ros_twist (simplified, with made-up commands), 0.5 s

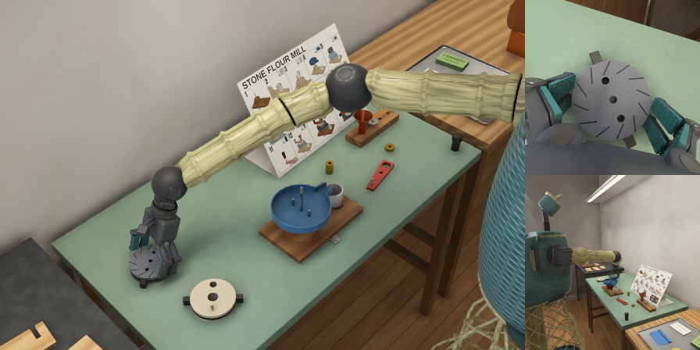R 911 268 18, 12 37 -92, 95 -32 -1, 112. Base. Camera 116 1023 1299, 38 -62 -69, -87 -49 -3

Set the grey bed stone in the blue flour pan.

twist: {linear: {x: 0.004, y: 0.007, z: -0.001}, angular: {x: 0.00, y: 0.00, z: 0.00}}
gripper: {position: 0.096}
cmd_vel: {linear: {x: 0.000, y: 0.000}, angular: {z: 0.000}}
